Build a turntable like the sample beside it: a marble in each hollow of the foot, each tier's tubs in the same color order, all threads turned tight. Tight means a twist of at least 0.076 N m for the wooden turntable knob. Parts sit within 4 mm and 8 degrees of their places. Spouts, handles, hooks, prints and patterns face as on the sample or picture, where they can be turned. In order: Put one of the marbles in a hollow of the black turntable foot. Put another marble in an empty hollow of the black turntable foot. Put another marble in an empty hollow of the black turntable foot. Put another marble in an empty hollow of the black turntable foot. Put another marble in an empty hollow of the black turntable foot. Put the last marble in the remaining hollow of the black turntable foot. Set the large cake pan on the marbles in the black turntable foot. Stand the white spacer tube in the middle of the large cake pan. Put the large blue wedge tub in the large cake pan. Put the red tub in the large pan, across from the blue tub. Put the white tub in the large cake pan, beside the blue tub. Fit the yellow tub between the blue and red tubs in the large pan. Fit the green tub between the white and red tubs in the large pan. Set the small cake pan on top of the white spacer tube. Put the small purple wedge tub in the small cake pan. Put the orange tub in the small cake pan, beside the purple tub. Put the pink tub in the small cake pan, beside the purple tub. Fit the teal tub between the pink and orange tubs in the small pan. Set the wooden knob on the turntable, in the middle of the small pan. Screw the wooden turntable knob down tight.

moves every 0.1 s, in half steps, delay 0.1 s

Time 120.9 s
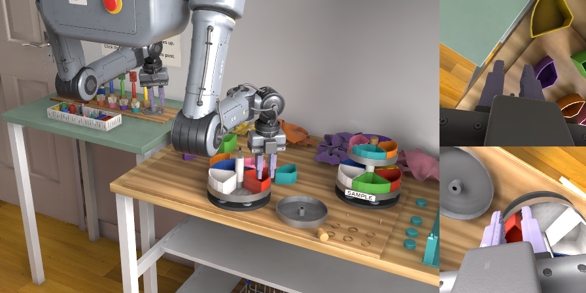C524 R537674587500600501402500481024e491611516 L449664703508599514600492497024e402616616

R599500476 L521528516506536495500
R600500478 L520528515506538495500
R597500481 L520530512505536493500
R590500481 L520530512505536493500
R567500484 L521528514505536493500
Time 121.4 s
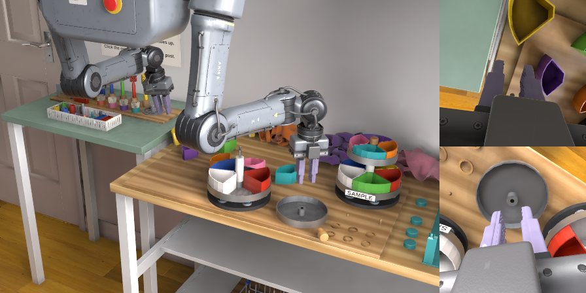C524 R567674581500600501402500481024e495616533 L455673708520597514590488459024e405615620

R542500492 L520530512504536492500
R520500496 L520530512504538492500
L520528512504536492500
L517528512502536493500
L517530512502536493500
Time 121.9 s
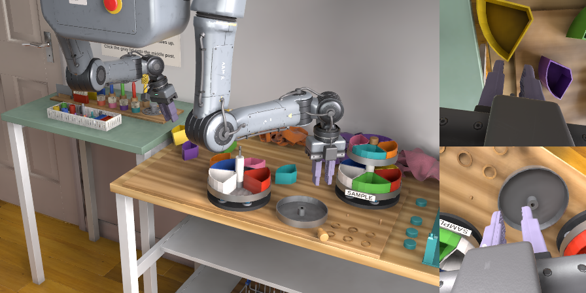C524 R573674579500600500402500481024e498617536 L460681711530595509572484432024e406613627

L520528512501536492500
L518526509499534493500
L513518507501526494500
L508512504500516497500
L504508502502508499500
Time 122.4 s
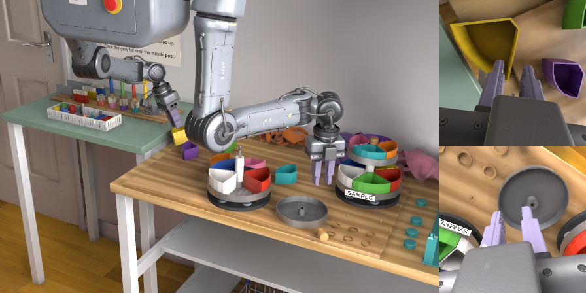C524 R573674580500600500402500481024e498617536 L465688713537593499547481414024e408608640

L501502502
hold
hold
L503508500
L507518499497500500500
L513528500
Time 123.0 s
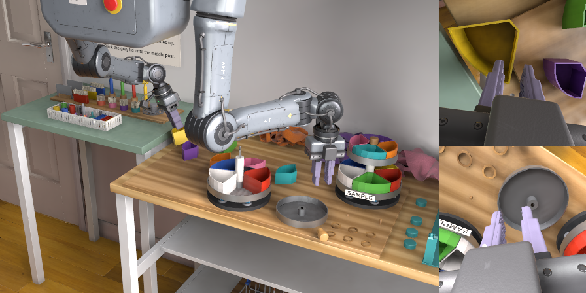C524 R573674579500600500402500481024e498617536 L465690713537593499545481413024e408606643

L514534502500498500500
L511528501
L507518499
L503508500
hold
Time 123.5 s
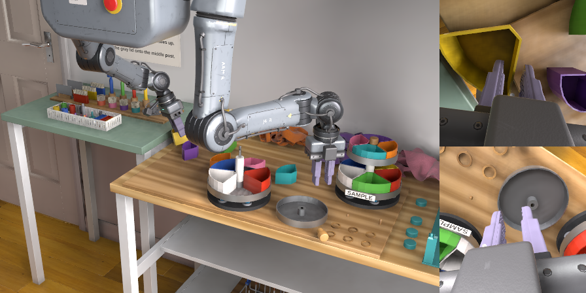C524 R573674579500600500402500481024e498617536 L468696714537593499546480413024e410604647

hold
L500500500500500500476
hold
hold
hold
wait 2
